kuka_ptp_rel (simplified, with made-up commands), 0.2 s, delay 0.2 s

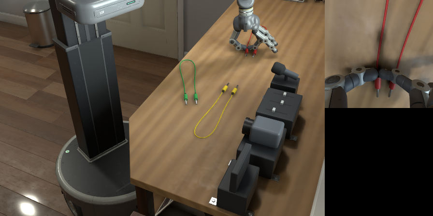R joints -75 66 -13 82 10 31 10, 335 584 3, 10 8 -99, 79 60 13, 0, tips 0 -14 156, 30 121 160, 0 9 159, -30 121 160. Torso joints 878. Base. Camera 1282 -641 856, -63 48 -61, 63 77 -4

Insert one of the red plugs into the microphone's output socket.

PTP_REL {A1 -0.04, A2 -1.05, A3 -0.07, A4 0.88, A5 -0.15, A6 0.13, A7 -0.11}
SET_index({index_x 0.0, index_y -0.7, index_z 1.0})
SET_middle({middle_x 0.0, middle_y 1.4, middle_z 0.5})
SET_ring({ring_x 0.0, ring_y -0.7, ring_z 1.0})
